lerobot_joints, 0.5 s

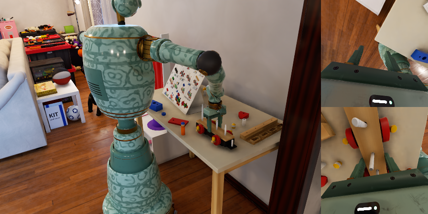R joints 84 95 -126 120 -134 59 -55, 237 -460 55, 0 -1 -100, -96 27 -1, 55. L joints 81 86 -93 130 105 -92 73, 319 373 181, 0 0 -100, 1 -100 0, 62. Torso joints 375. Base. Camera -696 -1092 711, 60 67 -43, 72 -69 -6
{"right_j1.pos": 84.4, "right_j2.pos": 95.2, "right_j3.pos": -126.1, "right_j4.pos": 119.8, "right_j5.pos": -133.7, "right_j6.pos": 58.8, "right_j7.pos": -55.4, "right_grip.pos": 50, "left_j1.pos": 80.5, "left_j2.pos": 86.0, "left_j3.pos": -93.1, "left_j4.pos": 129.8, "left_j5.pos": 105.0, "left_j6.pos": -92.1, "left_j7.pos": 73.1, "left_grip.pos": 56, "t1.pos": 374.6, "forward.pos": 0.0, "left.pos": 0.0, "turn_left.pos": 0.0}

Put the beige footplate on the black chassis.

{"right_j1.pos": 84.0, "right_j2.pos": 94.3, "right_j3.pos": -126.4, "right_j4.pos": 118.9, "right_j5.pos": -133.1, "right_j6.pos": 58.1, "right_j7.pos": -55.1, "right_grip.pos": 62, "left_j1.pos": 80.5, "left_j2.pos": 85.9, "left_j3.pos": -93.1, "left_j4.pos": 129.8, "left_j5.pos": 105.0, "left_j6.pos": -92.2, "left_j7.pos": 73.2, "left_grip.pos": 56, "t1.pos": 374.6, "forward.pos": 0.0, "left.pos": 0.2, "turn_left.pos": 0.0}
